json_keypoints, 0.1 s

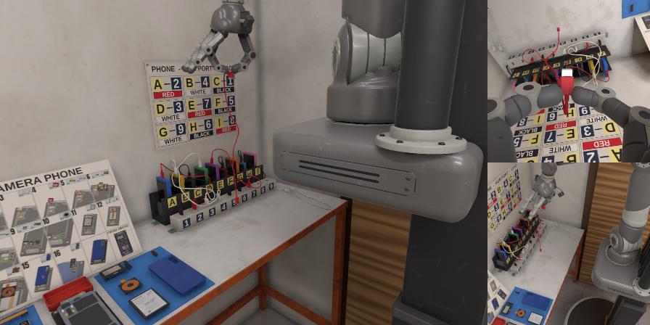R 509 -89 1284, 20 -4 -98, 32 95 3, 9, tips 0 -19 158, 30 126 155, 0 13 160, -30 120 161. Base. Camera -153 535 1267, 68 -68 -27, -72 -70 -4
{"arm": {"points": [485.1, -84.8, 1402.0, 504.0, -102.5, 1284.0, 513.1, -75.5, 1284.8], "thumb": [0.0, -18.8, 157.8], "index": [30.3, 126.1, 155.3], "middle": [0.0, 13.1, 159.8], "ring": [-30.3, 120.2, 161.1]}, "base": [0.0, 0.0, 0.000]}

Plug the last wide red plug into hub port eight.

{"arm": {"points": [485.5, -87.7, 1405.8, 507.0, -101.9, 1288.1, 512.7, -82.8, 1288.6], "thumb": [0.0, -11.8, 154.3], "index": [30.3, 125.8, 155.8], "middle": [0.0, 1.7, 153.7], "ring": [-30.3, 120.7, 160.9]}, "base": [0.0, -0.1, 0.000]}
